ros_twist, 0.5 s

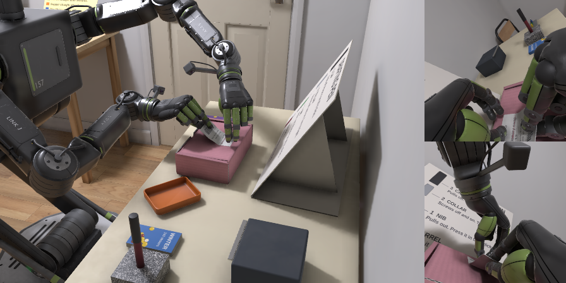R 553 5 89, 82 0 -57, 57 -18 81, 0, tips 15 41 124, 17 51 126, 6 45 63, -10 43 56, -22 42 51. L 621 -11 79, 14 -28 -95, -41 86 -31, 15, tips 15 -32 124, 24 -63 125, 6 -62 125, -10 -40 66, -22 -39 59. Base. Camera 858 -855 561, -28 82 -49, 95 31 -2

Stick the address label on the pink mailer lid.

right_twist: {linear: {x: 0.003, y: 0.000, z: -0.002}, angular: {x: 0.02, y: 0.63, z: 0.00}}
right_gripper: {position: 0.005}
right_thumb: {thumb_x: -0.008, thumb_y: -0.046, thumb_z: 0.010}
right_index: {index_x: -0.008, index_y: 0.051, index_z: 0.011}
right_middle: {middle_x: 0.000, middle_y: -0.002, middle_z: 0.004}
right_ring: {ring_x: 0.000, ring_y: -0.002, ring_z: 0.004}
right_little: {little_x: -0.001, little_y: -0.002, little_z: 0.002}
left_twist: {linear: {x: 0.000, y: 0.000, z: 0.000}, angular: {x: 0.00, y: 0.00, z: 0.00}}
left_gripper: {position: 0.021}
left_thumb: {thumb_x: 0.000, thumb_y: 0.003, thumb_z: 0.002}
left_index: {index_x: 0.000, index_y: 0.000, index_z: 0.000}
left_middle: {middle_x: 0.000, middle_y: 0.000, middle_z: 0.000}
left_ring: {ring_x: 0.000, ring_y: 0.000, ring_z: 0.000}
left_little: {little_x: 0.000, little_y: 0.000, little_z: 0.000}
cmd_vel: {linear: {x: 0.000, y: 0.000}, angular: {z: 0.000}}
